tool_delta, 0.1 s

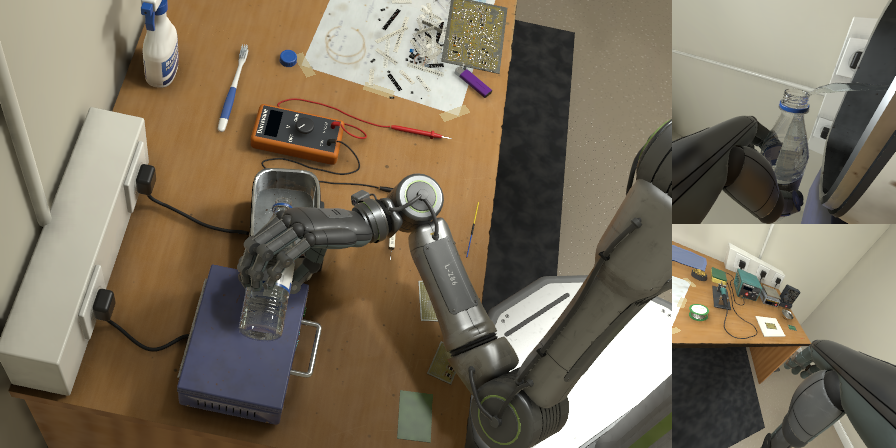R 782 1209 1546, 0 100 0, -57 0 82, 114, tips 18 -13 147, 25 124 148, 5 125 149, -15 125 145, -33 123 122. L 32 1253 616, -55 51 -66, 74 66 -11, 46, tips 20 -23 148, 25 -84 149, 5 -89 149, -15 -86 144, -33 -83 130. Camera 1391, 9 86 50, 99 -11 0

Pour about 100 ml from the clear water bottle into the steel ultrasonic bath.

R500500500500500500500 L499499500501499500486t499476495i499511498m500507499r500502500l500500500
